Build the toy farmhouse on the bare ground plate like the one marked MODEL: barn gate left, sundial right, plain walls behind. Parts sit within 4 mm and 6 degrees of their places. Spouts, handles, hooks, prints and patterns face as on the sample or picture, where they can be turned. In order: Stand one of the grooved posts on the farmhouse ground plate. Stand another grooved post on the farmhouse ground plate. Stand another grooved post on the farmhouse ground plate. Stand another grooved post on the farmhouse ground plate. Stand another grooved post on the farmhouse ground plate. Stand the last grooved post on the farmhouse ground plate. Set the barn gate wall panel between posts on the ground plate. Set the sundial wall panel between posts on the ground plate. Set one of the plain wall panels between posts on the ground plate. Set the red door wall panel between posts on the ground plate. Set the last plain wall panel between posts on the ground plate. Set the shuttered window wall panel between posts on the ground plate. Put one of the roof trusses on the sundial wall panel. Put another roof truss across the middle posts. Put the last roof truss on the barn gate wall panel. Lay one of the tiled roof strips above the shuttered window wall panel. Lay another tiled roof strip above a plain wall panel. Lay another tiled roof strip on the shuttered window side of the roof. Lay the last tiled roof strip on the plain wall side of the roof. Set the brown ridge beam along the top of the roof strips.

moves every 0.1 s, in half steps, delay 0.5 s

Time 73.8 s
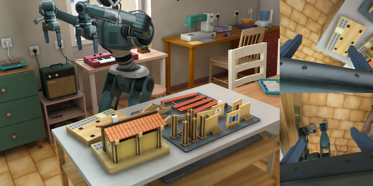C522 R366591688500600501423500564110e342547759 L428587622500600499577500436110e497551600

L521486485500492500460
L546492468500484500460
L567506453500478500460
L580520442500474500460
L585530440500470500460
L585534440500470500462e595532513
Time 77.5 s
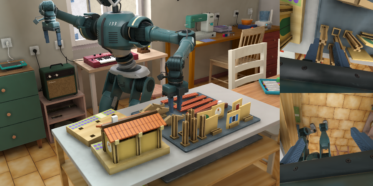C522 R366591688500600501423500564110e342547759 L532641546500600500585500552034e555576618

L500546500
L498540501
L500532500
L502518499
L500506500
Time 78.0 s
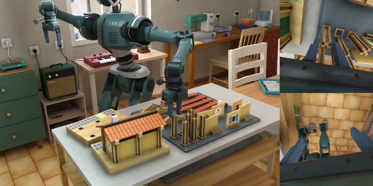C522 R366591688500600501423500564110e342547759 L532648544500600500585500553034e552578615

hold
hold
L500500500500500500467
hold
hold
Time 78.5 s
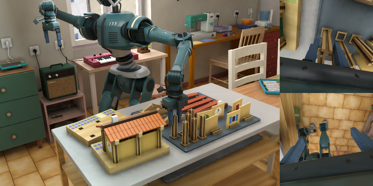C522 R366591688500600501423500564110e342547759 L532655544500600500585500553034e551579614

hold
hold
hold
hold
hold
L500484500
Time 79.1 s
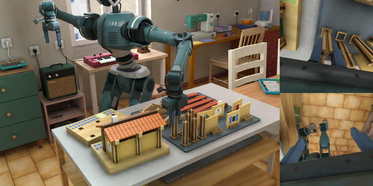C522 R366591688500600501423500564110e342547759 L532655544500600500585500553020e551579614

L500464500
L493436504
L479418510
L452422520500498500500
L425440533500496500500
L409464541500496500500
L401478545503496500500
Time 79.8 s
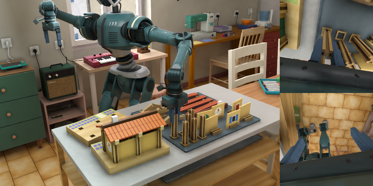C522 R366591688500600501423500564110e342547759 L531648544500600500585500553019e553578615

L400490546503496500500
L397498546501496502500
L396500542501494502500
Re500500500 L395500537501494502500e460496469
L394500530500494500500
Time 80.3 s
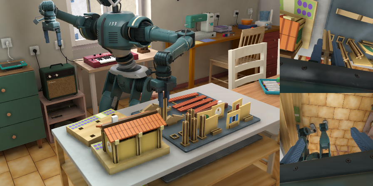C522 R366591689500600501423500564110e342547759 L512634553500600499583500556019e554576616

L392498524500496500500
L389500518501496502500
L390500513501494502500
L392500506500494500500
L391498499500496500500
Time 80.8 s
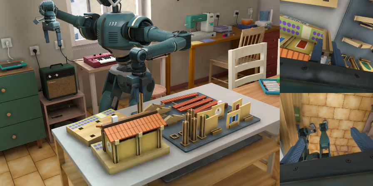C522 R366591688500600501423500564110e342547759 L488633562500600500581500559019e545576609

L390498494498496501500e403496470
L392500490498496501500e400496478
L393504489498496501500e396496483
L396510489500496500500e397502493
L403518488498494501500
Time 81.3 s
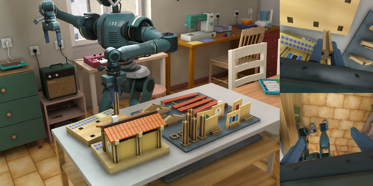C522 R366591688500600501423500564110e342547759 L459633566500600500578499563019e524577599

L414528492
L445534494498498501500
L475534495
L495520497
hold
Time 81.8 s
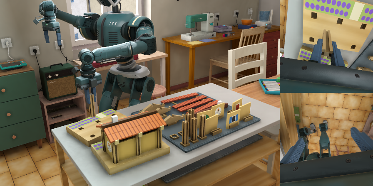C522 R366591688500600501423500564110e342547759 L428635564500600501575499566019e496577596

hold
L500500500
hold
hold
hold
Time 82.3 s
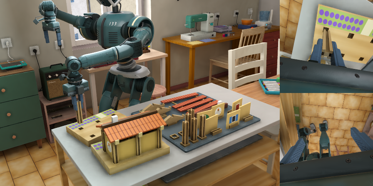C522 R366591688500600501423500564110e342547759 L421641563500600500574500567019e488580597

L499512498
L500524497499500498500
L500532497
L499530498
L500526500
L500522500
L500518500
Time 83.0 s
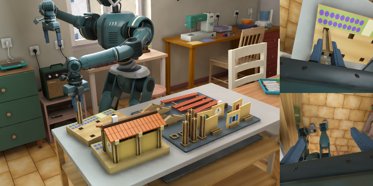C522 R366591689500600501423500564110e342547759 L421644563500600500574500567019e487581597

L500520500
L500522500
L500526500
L502524499
L502522499
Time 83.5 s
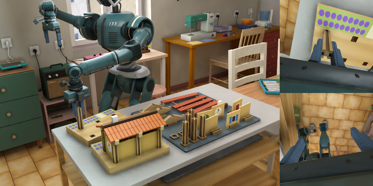C522 R366591689500600501423500564110e342547759 L420650563500600499574500567019e486584598

hold
hold
hold
L501506502502500499512
L501502502
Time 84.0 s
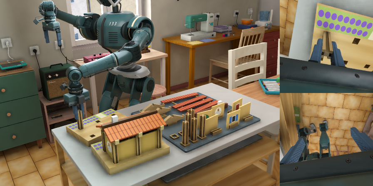C522 R366591689500600501423500564110e342547759 L420653562500600500574500567019e486586598

L500496500
L500494500498500501500
hold
hold
hold
hold
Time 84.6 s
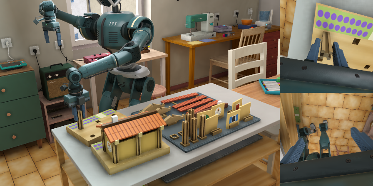C522 R366591688500600501423500564110e342547759 L420654563501600501574499567031e485586598

L500484500
L502464499
L503432497
L514414498
L543414495500502500500
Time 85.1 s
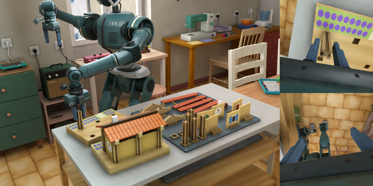C522 R366591688500600501423500564110e342547759 L421653563501600500574500567031e486585598

L576430490
L597450488502504499500
L605468487502506499500
L610482487500506500500
L610490487500504500500
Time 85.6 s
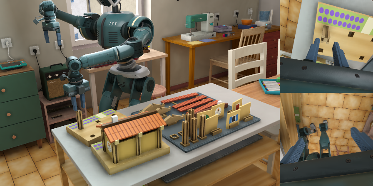C522 R366591689500600501423500564110e342547759 L424637562500600500575500567031e492578596

L612496486500504500500
L612500486502506499500
L612502486
L610504487500504500500
L610508487500504500500
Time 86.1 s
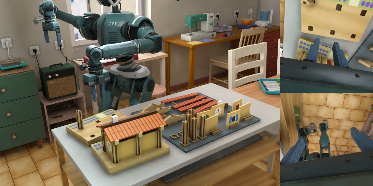C522 R366591688501600501423500564110e342547759 L452628558500600499577500563031e517575597

L610510487500506500500
L610510484500506500500
L612508486500504500500
L612508486500504500500
L612510486500504500500
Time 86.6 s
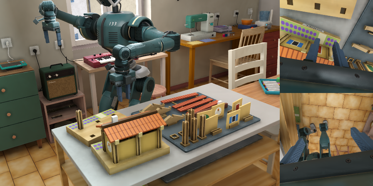C522 R366591689500600501423500564110e342547759 L484629554500600500580500560031e538575605

L610510484500504500500
L610510484502504499500
L609512486500506497500
L607516487499506498500
L600524488
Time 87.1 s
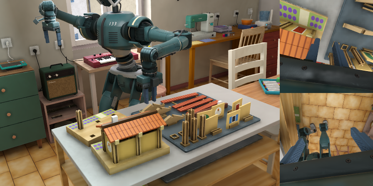C522 R366591688500600501423500564110e342547759 L514632551499600500583501556031e552576615

L589532490500504500500
L559536492
L532534494
L510520497499500498500
hold
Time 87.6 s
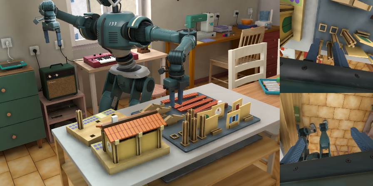C522 R366591689500600501423500564110e342547759 L541636547500600500585500553031e558576621

hold
hold
hold
L498514501500500500497
L498530501
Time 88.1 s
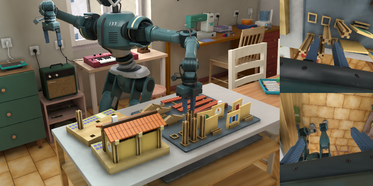C522 R366591689500600501423500564110e342547759 L547642546500600500586500552031e558576620

L498544501
L501548502
L501546502
L500536500
L500520500
hold
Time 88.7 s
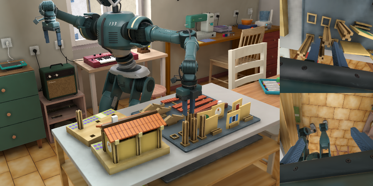C522 R366591688500600501423500564110e342547759 L547647546500600500586500552028e557577620

hold
L500500500
L500500500500500500472
hold
hold
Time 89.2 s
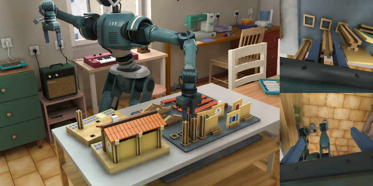C522 R366591688500600501423500564110e342547759 L547655546500600500586500552028e555578618

hold
hold
hold
L500486500
L498466501
L491436502
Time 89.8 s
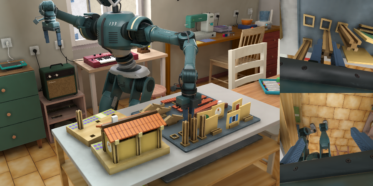C522 R366591688500600501423500564110e342547759 L547655546500600500586500552019e556578618

L480416504
L454418513500498500500
L426432521500496500500
L410452527501494502500
L401466529501494502500
L395480532
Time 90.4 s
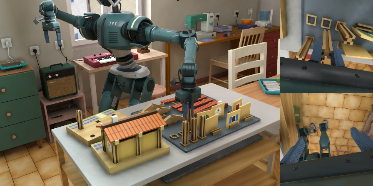C522 R366591688500600501423500564110e342547759 L544641547500600499586500552019e558576621

L394486533503496500500
L394492533501494502500
L394496533501494502500
L395502532500494500500
L395502532500494500500
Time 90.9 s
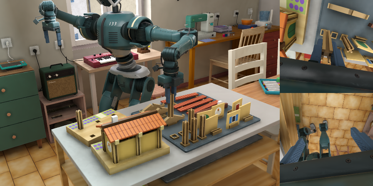C522 R366591688500600501423500564110e342547759 L522631554500600499583500555019e558576621

L394504533500494500500e455502462
L395504532501496502500e451500461
L393504531501496502500
L395504532500494500500
L395504532500494500500
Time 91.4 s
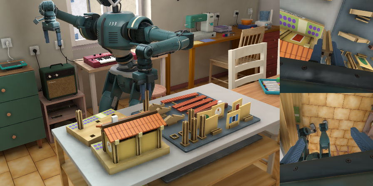C522 R366591688500600501423500564110e342547759 L495630562500600499580500560019e550577614

L395506532500496500500
L397508530500496500500
L400512531498494501500
L410524527e428508480
L420534524501496502500e432508485
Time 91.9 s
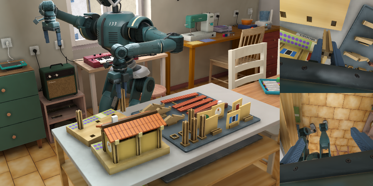C522 R366591688500600501423500564110e342547759 L464631571501600500577500564019e535578604

L448538516
L477534507
L496520501
L500508500
L500500500
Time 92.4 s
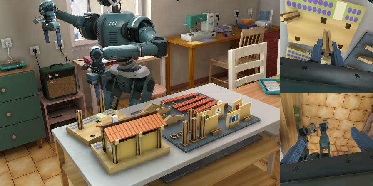C522 R366591689500600501423500564110e342547759 L442636578500600500575500566019e515581597

hold
hold
L502512499
L502524499497500500500
L500534500
L500534500
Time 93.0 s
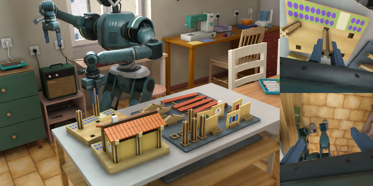C522 R366591688500600501423500564110e342547759 L439641579500600500574500567019e512583597

L500528500
L500520500
L500518500
L500520500
L500522500
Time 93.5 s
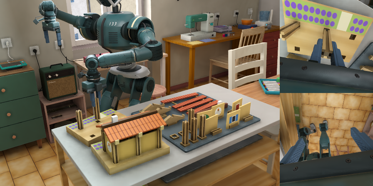C522 R366591688500600501423500564110e342547759 L439647579500600499574501567019e512585597

L500524500
L500524500
L500522500
hold
hold
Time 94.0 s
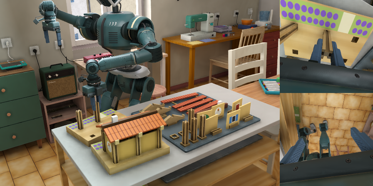C522 R366591689500600501423500564110e342547759 L439651579500600499574501567019e512586597

hold
L500506500500500500512
L500500500
L500498500
hold
hold
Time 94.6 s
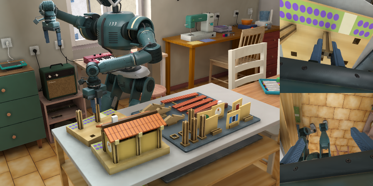C522 R366591689500600501423500564110e342547759 L439653579500600499574501567019e511587597

hold
hold
hold
L500490500
L500476500
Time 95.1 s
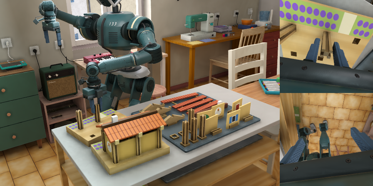C522 R366591688500600501423500564110e342547759 L439653579500600499574501567031e511587597

L500456500
L500442500
L499434498
L500436500
L500450500
L500468500
L500486500
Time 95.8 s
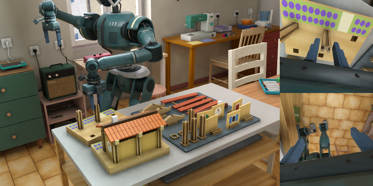C522 R366591688500600501423500564110e342547759 L439645579500600499574501567031e512584597

hold
hold
hold
B504499499
B516496495
